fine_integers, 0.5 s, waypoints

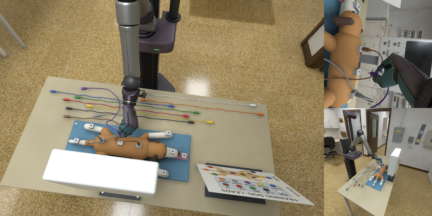R 644 -7 203, 58 -53 -62, 72 69 8, 1, tips 16 36 124, 16 58 126, 7 45 63, -10 43 56, -22 41 51. Base. Camera 920 159 1079, -44 0 -90, -12 99 5
64359,-716,20309,9203,20659,-3475,114,1641,3553,12432,1571,5785,12562,664,4548,6252,-1025,4319,5575,-2173,4142,5090,0,0,0

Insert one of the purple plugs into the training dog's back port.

65790,-1678,17461,8933,20437,-3582,0,1741,4253,12232,1771,4985,12262,656,4457,6343,-1062,4276,5624,-2128,4140,5096,23,-40,-1
